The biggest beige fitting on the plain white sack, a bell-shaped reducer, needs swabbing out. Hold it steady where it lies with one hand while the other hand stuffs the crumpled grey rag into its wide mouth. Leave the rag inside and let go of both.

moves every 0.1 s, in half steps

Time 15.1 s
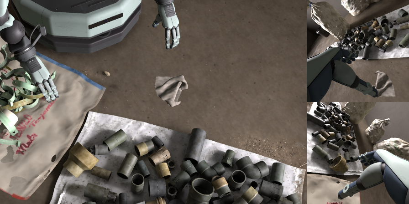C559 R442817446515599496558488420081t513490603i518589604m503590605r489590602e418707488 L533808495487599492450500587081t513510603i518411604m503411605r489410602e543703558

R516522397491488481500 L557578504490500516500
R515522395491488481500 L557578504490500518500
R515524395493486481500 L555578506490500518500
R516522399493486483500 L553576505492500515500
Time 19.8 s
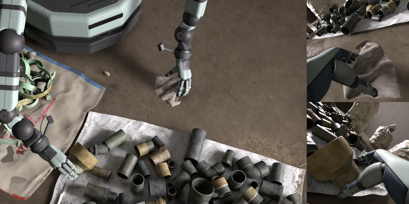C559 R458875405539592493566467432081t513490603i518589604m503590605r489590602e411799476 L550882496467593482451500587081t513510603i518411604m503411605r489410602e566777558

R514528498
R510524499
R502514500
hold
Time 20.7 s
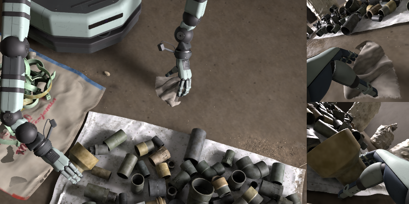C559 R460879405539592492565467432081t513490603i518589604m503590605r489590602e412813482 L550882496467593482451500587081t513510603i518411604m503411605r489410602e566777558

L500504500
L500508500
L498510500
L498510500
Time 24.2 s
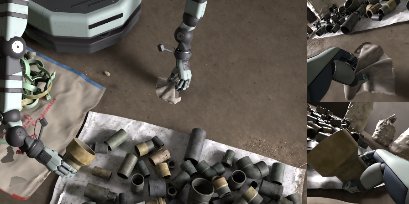C559 R457878409555583511560470426061t513505605i517578605m503578605r490571602e409815483 L550883496467593482451500587019t513479605i517448606m504446605r490445602e566778558

R502500526507500491500 Lt500495500i500506500m500505500r500505500
R500500530507500493500 Lt500495500i500506500m500505500r500505500
R500498528507500493500 Lt500495500i500507500m500505500r500505500
R501498520 Lt500494500i500507499m500506500r500505500
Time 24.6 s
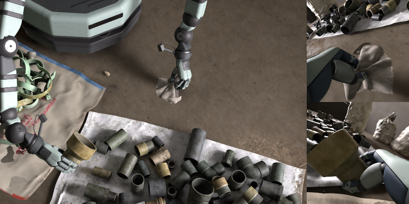C559 R457879415559579515558471424061t513505605i517578605m503578605r490571602e402812482 L550883496467593482451500587010t513475605i518454606m504451606r490451602e566778558

Lt500493499i500508498m500506499r500505500
Lm500506499r500506500
L500496500t500496499i500505499m500507499r500506500
L500478500i500503499r500506499
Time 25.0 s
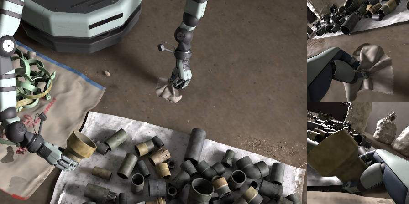C559 R457879416560579515558471424061t513505605i517578605m503578605r490571602e401812482 L550883496467593482451500587007t513476606i518457606m503455606r490457603e566778558

L500456500m500507499r500505499
Rt501529496 L500428500t501483495i499508497m500504497
L498412500t502472490i498514493m501506495
L493408493498500500500t503464485i497519491m501509494
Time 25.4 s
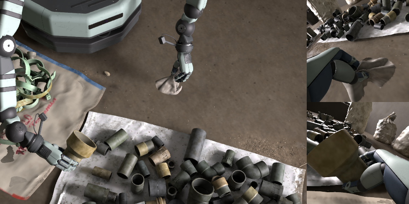C559 R457879416560579516558471424061t512505605i517578605m503578605r490571602e401812482 L550869496467593482451500587005t513475605i518458605m503457606r489461602e567766561

L484416486497500505500
L470434476495500507500
L456452464493498509500
L441474452490496514500
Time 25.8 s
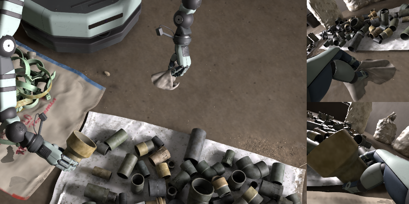C559 R457879416560579516558471424061t512505605i517578605m503578605r490571602e401812482 L544855490464590478450501587004t513473605i518457606m503456606r489461602e565756562

L427490444486496518500
L422500436484496518500
L420502435484498518500
L418502435484498518500
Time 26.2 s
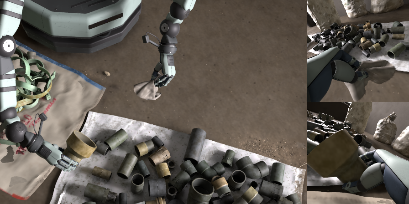C559 R457879416560579516558471424061t512505605i517578605m503578605r490571602e401812482 L527854477453582468448503585004t513473605i518457606m503456606r489461602e560762553

L418500435484496518500e469548456
L418502435484496518500e465552456
L420502437486496518500e462554459
Re504504501 L418502435484496518500e456556458
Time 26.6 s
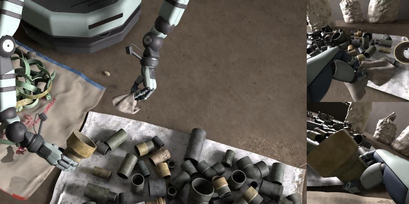C559 R457879416560579516558471424061t512505605i517578605m503578605r490571602e401811482 L512854464444573460446505584004t513473605i518457606m503456606r489461602e553773543

L420502437484496518500
L424502438486496518500
L432502445486496516500
L445502457490496514500
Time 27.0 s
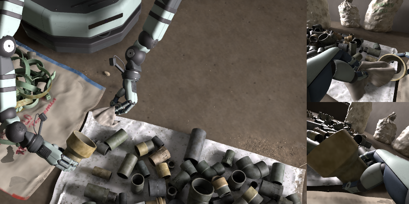C559 R457879416560579516558471424061t512505605i517578605m503578605r490571602e402812482 L493855449436559451443506582004t513473605i518457606m503456606r489461602e542784535

L464500471493498509500
L480498485
hold
Rt503528496 L500498500498498500500
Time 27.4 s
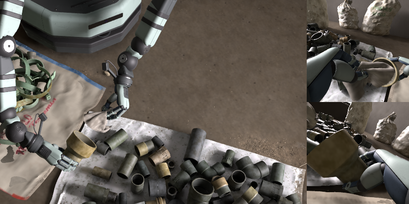C559 R457879416560579516558471424061t512505605i517578605m503578605r490571602e402812482 L488855444434555448442506581004t513473605i518457606m503456606r489461602e537788534

hold
hold
hold
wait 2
L490508489
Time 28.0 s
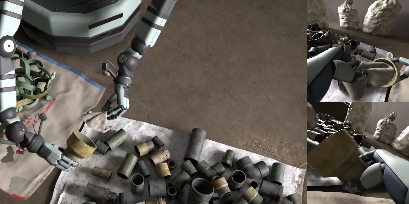C559 R457879416560579516558471424061t512505605i517578605m503578605r490571602e402812482 L488855444435555448441507580004t513473605i518457606m503456606r489461602e537788534

L480518477
L478524471500502502500
L479524469
L481526468
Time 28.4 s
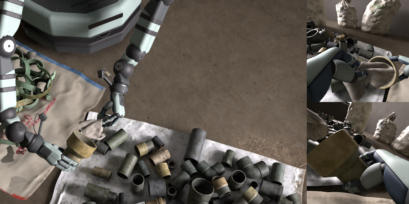C559 R457879416560579516558471424061t512505605i517578605m503578605r490571602e402812482 L484859439434554448442506581004t513473605i518457606m503456606r489461602e530794532

L484524470
L480518475
L477510479
L471504484
